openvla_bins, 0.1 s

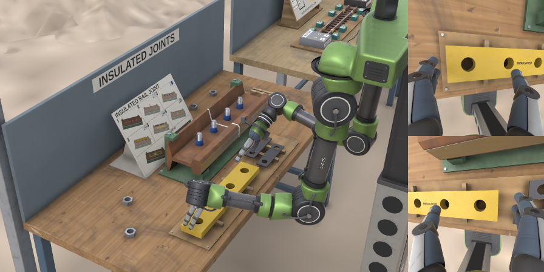R 162 68 2303, -43 77 47, 43 -28 86, 126, tips 0 -75 145, 12 75 146, -12 74 146. L -11 261 2045, -15 56 82, 57 -63 53, 126, tips 0 75 145, 12 -74 147, -12 -74 147. Base. Camera 1415, 0 -84 -54

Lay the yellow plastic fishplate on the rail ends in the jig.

128 133 131 128 128 128 254 128 128 128 128 128 128 128 128 128 128 128 128 128 128 128 255 128 128 128 128 128 128 128 128 128 128 128 128
